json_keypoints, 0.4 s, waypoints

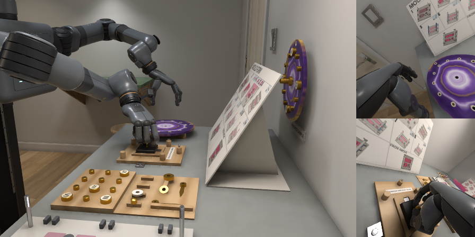R 529 -81 15, 8 -9 -99, 65 -75 12, 0, tips 17 34 108, 24 53 109, 6 45 64, -14 43 56. L 509 260 86, 0 -4 -100, -97 -25 1, 82, tips 17 3 123, 28 -96 125, 6 -96 125, -17 -96 121. Base. Camera 765 -876 313, -17 95 -25, 98 18 0
{"right": {"points": [519.3, -70.1, 134.6, 522.2, -73.2, 14.3, 535.3, -88.1, 16.7], "thumb": [17.1, 34.0, 107.8], "index": [24.5, 52.8, 108.9], "middle": [5.6, 44.9, 64.0], "ring": [-13.6, 43.1, 56.0]}, "left": {"points": [508.0, 264.6, 205.8, 459.2, 247.2, 86.1, 557.9, 272.5, 85.6], "thumb": [17.0, 2.7, 123.4], "index": [28.0, -95.6, 125.1], "middle": [5.6, -95.8, 124.7], "ring": [-17.0, -96.1, 121.0]}, "base": [0.0, 0.0, 0.000]}

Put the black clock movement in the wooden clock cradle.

{"right": {"points": [518.9, -70.0, 149.6, 519.4, -70.7, 28.8, 537.3, -91.4, 32.2], "thumb": [16.9, 27.2, 107.7], "index": [25.6, 61.3, 108.9], "middle": [5.6, 45.0, 63.9], "ring": [-13.6, 42.1, 58.0]}, "left": {"points": [507.0, 270.5, 143.2, 462.5, 239.7, 24.7, 558.7, 272.1, 23.6], "thumb": [17.1, 2.5, 124.0], "index": [27.7, -95.8, 125.1], "middle": [5.6, -95.7, 124.6], "ring": [-17.1, -95.9, 121.0]}}
